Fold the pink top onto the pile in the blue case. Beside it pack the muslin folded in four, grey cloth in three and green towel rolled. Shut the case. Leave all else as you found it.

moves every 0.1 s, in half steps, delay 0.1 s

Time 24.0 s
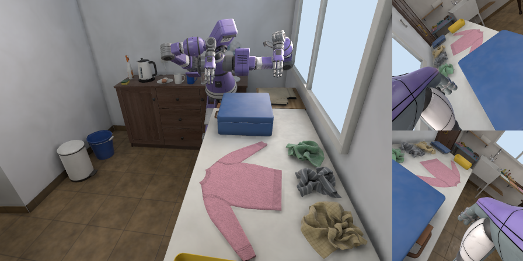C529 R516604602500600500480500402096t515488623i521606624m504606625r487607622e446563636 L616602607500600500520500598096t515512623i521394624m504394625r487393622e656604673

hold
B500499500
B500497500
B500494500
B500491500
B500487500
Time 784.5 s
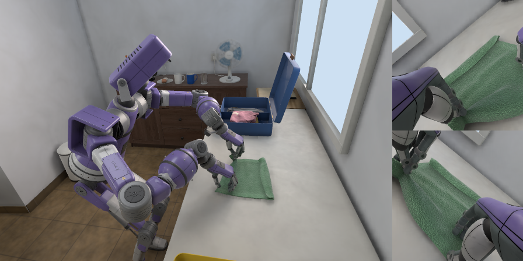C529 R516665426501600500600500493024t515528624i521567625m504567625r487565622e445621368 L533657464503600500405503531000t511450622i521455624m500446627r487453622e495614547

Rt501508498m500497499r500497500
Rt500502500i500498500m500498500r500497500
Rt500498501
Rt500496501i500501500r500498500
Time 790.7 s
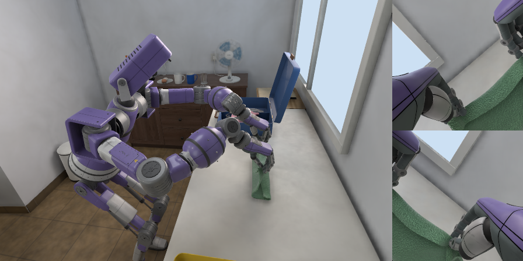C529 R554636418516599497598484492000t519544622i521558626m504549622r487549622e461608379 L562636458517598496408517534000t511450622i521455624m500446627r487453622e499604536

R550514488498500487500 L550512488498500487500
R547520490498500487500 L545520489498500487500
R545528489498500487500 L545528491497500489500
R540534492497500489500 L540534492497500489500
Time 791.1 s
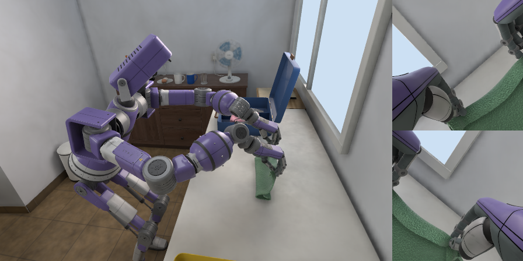C529 R566640415525597495596475493000t519544622i521558626m504549622r487549622e464611384 L574639455526596495410526534000t511449622i521455624m500446627r487453622e500607529

R533542494497500489500e506516514 L536540492497500489500
R531544495497500489500 L531544493498500487500
R528546492498500487500 L527548494496500486500
R525548495496500486500 L525548495496500486500
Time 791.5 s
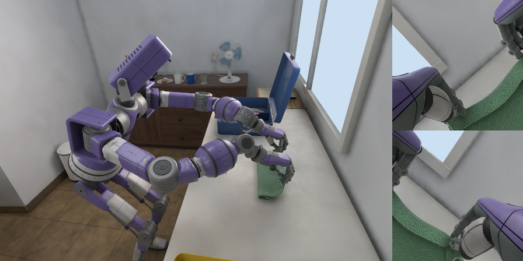C529 R573648414533594493594467494000t519544622i521558626m504549622r487549622e466615388 L582648454534594493412534534000t511449622i521455624m500446627r487453622e499613526

R518540495497502489500 L518540495497500489500
R513532498499500491500 L513530498499498491500
R507516498 L506516500
hold
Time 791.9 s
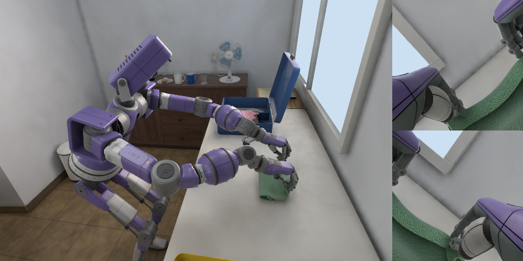C529 R577655413539592492592461494000t519544622i521558626m504549622r487549622e466619390 L586655453540591492414540533000t511449622i521455624m500446627r487453622e498617524

L500500500
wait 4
R500498500
hold
hold
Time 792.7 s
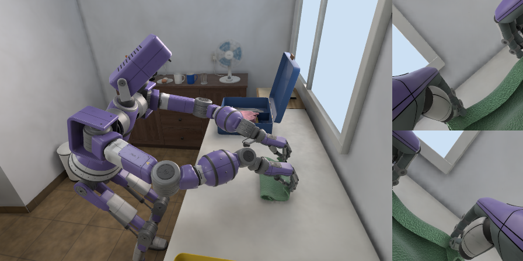C529 R577656413539592492591460494000t519544622i521558626m504549622r487549622e466620390 L586656453540591492415541533000t511449622i521455624m500446627r487453622e498618524

hold
R504504499499500497500 L504504499
R507510498 L507510498499502497500
R511516497499500497500 L511516497
R513518498499500496500 L513518498499500497500
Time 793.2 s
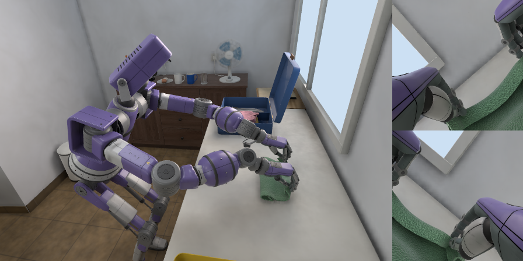C529 R578657412540591491591459494000t519544622i521558626m504549622r487549622e466621391 L587657452541591491415542533000t511449622i521455624m500446627r487453622e498619523

R511516497499500496500 L511516497499500497500
R509512499499500496500 L508512496499500497500
L505506497
R502502501
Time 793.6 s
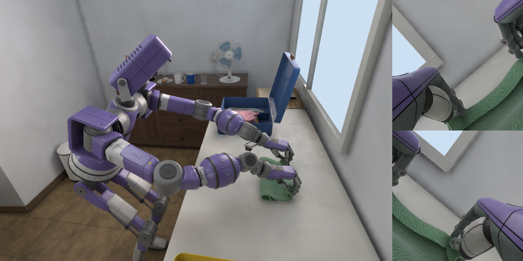C529 R580660412543590491590456495000t519544622i521558626m504549622r487549622e467622393 L589660452542590490416543533000t511449622i521455624m500446627r487453622e498620520

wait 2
Rt500528485 Lt508472484
Rt499517492i499485494m500502500r500505500 Lt507484491i499507496m504508494r499494501
Rt497495500i500501498m500513502r500511500 Lt505509500i500489501m503493498r500487501
Rt496480502i500511499m500516502r499523501 Lt504522502i500478502m502488498r499479500
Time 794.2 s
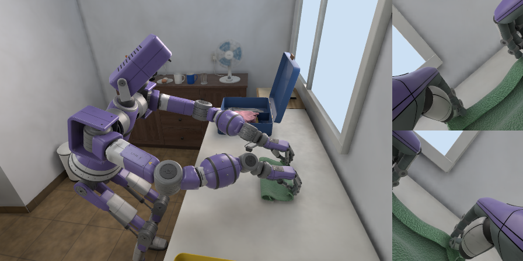C529 R581660412543590491590456495000t519545622i521559626m504550622r487552622e467622393 L589660452542590490416543533000t512449621i521454624m502444627r487449622e498620520

Rt495476502i500512499m500521503r500517500 Lt503530504i501478502m502487499r500484500
Rt497481502i500511501m500514502r501509499 Lt504525503i500486501m501488500r501492499
Rt499493501i500504501m500506501r501502499 Lt500511501i499492500m501494500r501495499
Lt500502500i499496500
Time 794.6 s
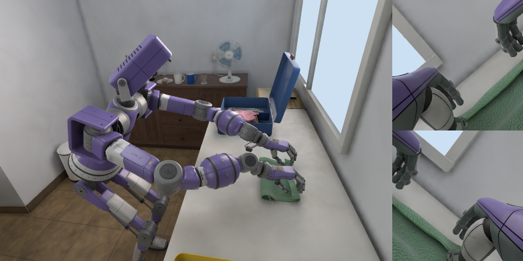C529 R581660412543590491590456495035t515522624i521572625m504572625r487571622e467622393 L589660452542590490416543533031t515477624i522433625m504429625r487431622e498620520

Ri500499500r500501500
Rt500501500
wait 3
R504496499 L504496501
R507492498499500502500 L506492500501500498500
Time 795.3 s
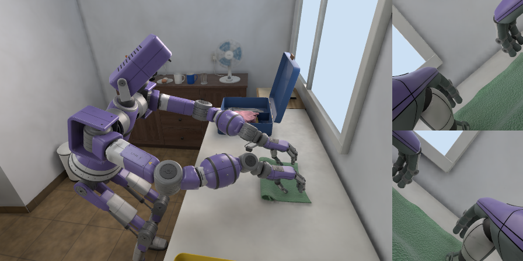C529 R581660412543590491590456495034t515522625i521571626m504572626r487572622e467622394 L589660452542590490416543533034t515478625i521429625m504429625r488428621e498620520

R506494500
R502498501 L503496499
R504492499 L504492499
R507482498 L507482498e506482495
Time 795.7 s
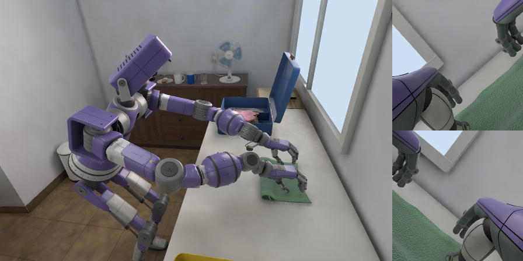C529 R582659412542590490590457495034t515522625i521571626m504572626r487572622e468621394 L590659452543590491416544533034t515478625i521429625m504429625r488428621e498619519

R506474500499500502500 L506476500499500502500
R503474499501500504500 L503474499501500504500
R500482500 L500482500
hold
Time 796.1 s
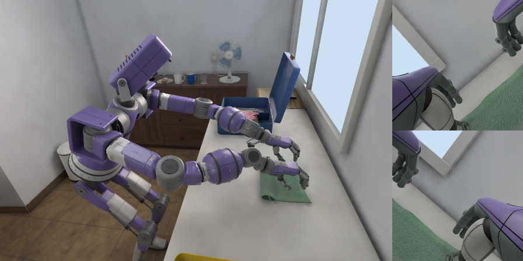C529 R583654412541591491591459495034t515522625i521571626m504572626r487572622e469618395 L591654452542590491415542533034t515478625i521429625m504429625r488428621e499615519

hold
hold
R489494501501500504500t500498500i500502500m500502500r500502500 L488494505500500506500t500502500i500498500m500498500r500498500
R476486503503500511500t500492500i500508500m500507500r500508500 L477486507503500511500t500508500i500492500m500493500r500492500
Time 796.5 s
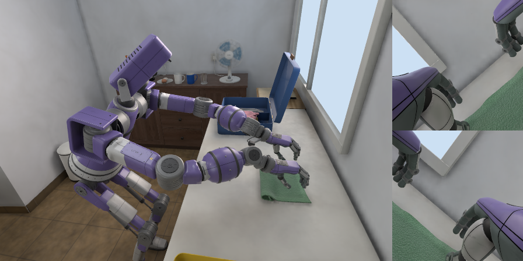C529 R582653412540591491591460495035t515522625i521572626m504572626r487572622e469618394 L590653452540591491415541533035t515478625i521429625m504428625r488428621e499615520

R465480506505500516500t500487500i500513500m500512500r500513500e493478475 L467480511503500518500t500513500i500487500m500488500r500487500
R458482508506500521500r500510500 L461480511504500520500m500490500
R455486509505500523500 L457486512505500523500
R455492509505500523500 L455494511507500525500
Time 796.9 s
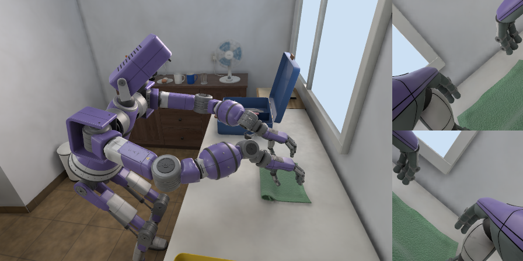C529 R573650413527596494596473493059t515510625i521584626m504584626r487584622e467614389 L582650454527596494410528534059t515490625i521416626m504416625r488415622e500611525

R457496510505500523500 L457496512505500525500
R456498507505500525500 L457498512505500523500
R455498509505500525500 L457500512505500523500
R457500510504500522500 L457500510505500523500
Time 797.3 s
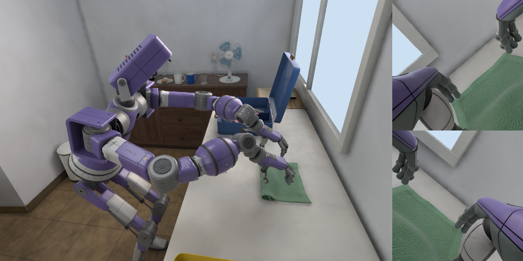C529 R564649415513599497599487492060t515509625i521584626m504584626r487585622e466612387 L573650456513599497407513535060t515491625i521416625m504416625r488415621e500609527

R464500508505500518500 L464498508504500520500e502484507
R472500504504500514500 L473498506503500516500
R485500502501500509500 L486500504
hold
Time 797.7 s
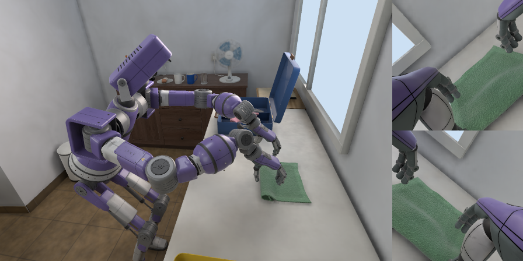C529 R557649416501600500600499492060t515509625i521584626m504584626r487585622e465611385 L566649458500600500406500535060t515491625i521416625m504416625r488415621e500607529

hold
L500500500
Rt500504500i500498500m500497500r500497500 Lt500496500i500502500m500503500r500503500
R505506504t500506500i500496500m500495500r500495500 L503508497499500502500t500494500i500505500m500505500r500505500
R509514505i500496500m500495500r500495500 L507516492m500505500r500505500
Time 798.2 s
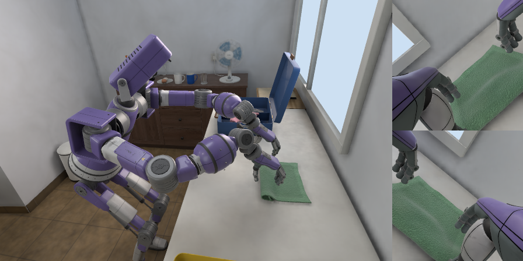C529 R557650416500600500600500492059t515510625i521584626m504583626r487584622e465611385 L566649458500600500406500535059t515490625i521416625m504417625r488416621e500607529

R511520504501498503500i500495500 L509520492501500503500t500499500i500501500m500501500r500504500
R511520497t501508499i500496499m500497499r500498500e507498511 L510520495501500503500t500491499i500504500m500502500
R509518497501500504500t500501500i500498500m500499500r500499500 L511518497501500504500t500499500i500502500m500501500
R511518497 L511518497t500495499i500504499m500503499
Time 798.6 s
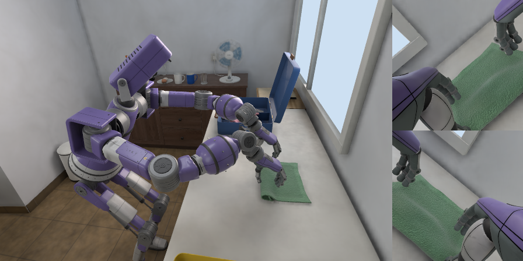C529 R559653417499600500600501493044t515518624i521577625m504577625r487579622e467611388 L567653457498600500406498535045t515482624i521422626m504421625r488421622e500608525

R511520499501500504500 L511518499501500503500t500503500i500499500m500501500
R509520499501500504500 L509518499501500503500i500499500
R507518498 L507518498m500499500
R505518497 L504520499499500502500
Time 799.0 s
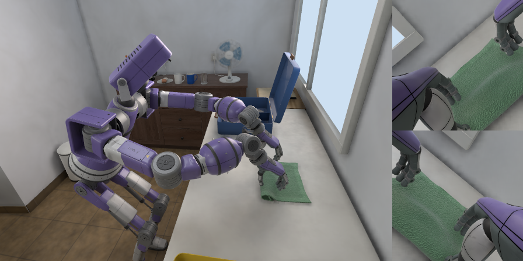C529 R561657416495600501600505493047t515516625i521578626m504578626r487579622e468612391 L569657456495600501406495535046t515483624i521422625m504422625r488421622e500610522

R502520501501500503500 L503520499
R500520500 L501520498499500502500
R500518500 L500518500501500503500
R503516499 L500516500
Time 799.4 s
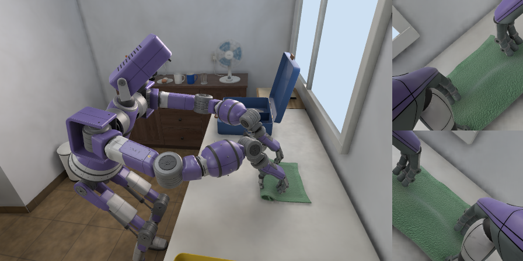C529 R561661416494600502600506493047t515516625i521578626m504578626r487579622e469614392 L570661456494600501406494535047t515484624i521422625m504422625r488422622e499612520

R502512501 L500510500
hold
hold
L500502500
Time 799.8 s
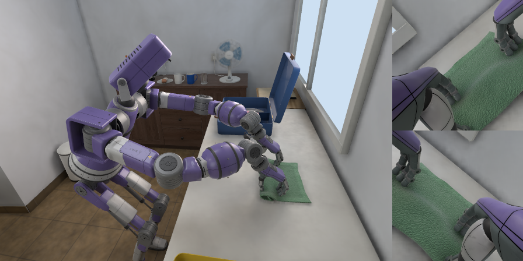C529 R561663416494600501600506493047t515516625i521578626m504578626r487579622e469614393 L570663456493600501406493535047t515484624i521422625m504422625r488422622e499612520

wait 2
R501500498499500502500t500503500i500497500m500497500r500497500 L502502501t500497500i500503500m500502500r500503500
R503500497501500504500t500508500i500491500m500491500r500492500 L506502500499498502500t500492500i500508500m500508500r500508500
R505500497t500512500i500487500m500488500r500488500 L507502498t500488500i500512500m500511500r500512500
R505500497t500506499i500496499m500498499r500493500 L505502497t500493500i500507500m500508500r500507500
